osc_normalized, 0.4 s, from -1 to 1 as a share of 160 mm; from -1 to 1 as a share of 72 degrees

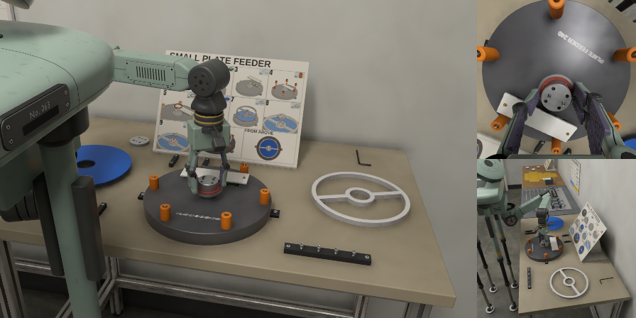R 485 -256 69, 0 0 -100, -50 87 0, 59. Base. Camera -401 -460 589, 88 14 -45, 17 -98 4

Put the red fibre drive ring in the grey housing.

[0.000, 0.000, -0.002, 0.000, 0.000, 0.000, -0.16, 0.000, 0.000, 0.000]
